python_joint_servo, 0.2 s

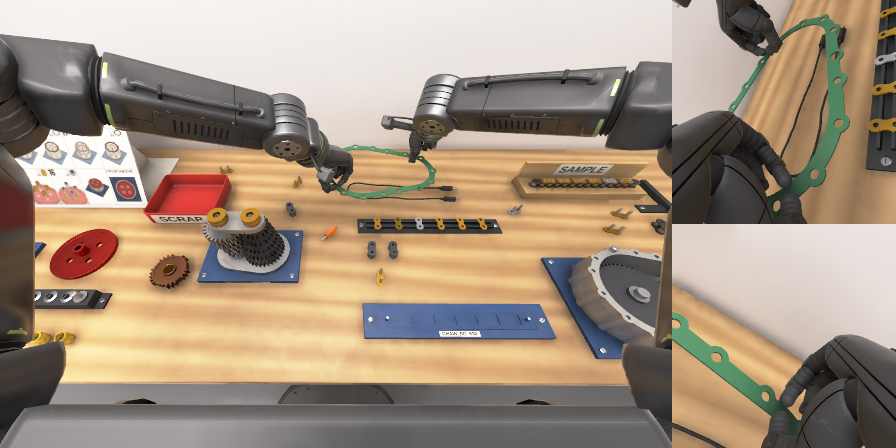R joints 112 35 -120 95 67 -63 85, 615 -181 970, 0 0 -100, 96 -29 0, 0, tips 15 30 90, 15 48 91, 5 37 58, -8 34 52, -18 33 47. L joints 115 25 -121 106 81 -35 43, 518 -2 968, 0 1 -100, -70 71 0, 2, tips 14 -26 91, 16 -44 92, 5 -37 59, -8 -34 52, -18 -33 47. Torso joints 687. Base. Head 0 53. Camera 129 0 1349, 60 0 -80, 0 -100 0
right.servo_j([1.947, 0.619, -2.100, 1.658, 1.176, -1.103, 1.478])
right.gripper.move(0.000)
right.move_thumb(0.015, 0.030, 0.090)
right.move_index(0.015, 0.048, 0.091)
right.move_middle(0.005, 0.037, 0.058)
right.move_ring(-0.008, 0.034, 0.052)
right.move_little(-0.018, 0.033, 0.047)
left.servo_j([2.006, 0.445, -2.109, 1.844, 1.421, -0.615, 0.742])
left.gripper.move(0.002)
left.move_thumb(0.014, -0.026, 0.091)
left.move_index(0.016, -0.044, 0.092)
left.move_middle(0.005, -0.037, 0.059)
left.move_ring(-0.008, -0.034, 0.052)
left.move_little(-0.018, -0.033, 0.047)
torso.move(0.687)
base.move(0.000, 0.000, 0.000)
head.move(0.002, 0.921)

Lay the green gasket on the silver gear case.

right.servo_j([2.017, 0.727, -2.109, 1.849, 1.162, -1.160, 1.520])
right.move_thumb(0.015, 0.033, 0.088)
right.move_index(0.016, 0.046, 0.089)
right.move_ring(-0.008, 0.035, 0.052)
right.move_little(-0.018, 0.034, 0.047)
left.servo_j([2.059, 0.445, -2.082, 1.998, 1.313, -0.677, 0.953])
left.gripper.move(0.000)
left.move_thumb(0.015, -0.029, 0.090)
left.move_index(0.017, -0.038, 0.088)
torso.move(0.688)
